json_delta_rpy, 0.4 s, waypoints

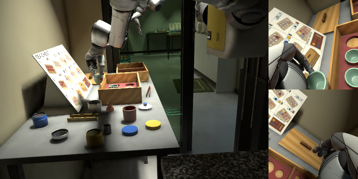R 486 -492 284, 0 0 -100, 100 0 0, 104, tips 9 -10 133, 25 112 135, 7 113 135, -11 113 131. L 662 -42 133, 1 0 -100, -61 80 0, 29, tips 13 -18 134, 16 -79 135, 7 -47 69, -11 -45 61. Base. Camera 489 986 372, 0 -95 -30, -100 1 -5

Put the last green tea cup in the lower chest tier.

{"right": {"position": {"x": 0.4, "y": -0.2, "z": -0.3}, "thumb": {"thumb_x": 0.0, "thumb_y": 0.1, "thumb_z": 0.0}, "index": {"index_x": 0.0, "index_y": -0.1, "index_z": 0.0}, "ring": {"ring_x": 0.0, "ring_y": -0.1, "ring_z": 0.0}}, "left": {"position": {"x": -74.9, "y": -63.0, "z": -11.9}, "rotation": {"roll": 0.1, "pitch": 0.3, "yaw": 1.9}, "grip": 0.13, "thumb": {"thumb_x": 0.8, "thumb_y": -12.8, "thumb_z": -1.9}, "index": {"index_x": 1.5, "index_y": 13.3, "index_z": -2.4}, "middle": {"middle_x": 0.0, "middle_y": -0.8, "middle_z": -1.1}, "ring": {"ring_x": 0.0, "ring_y": -2.0, "ring_z": -1.0}}}
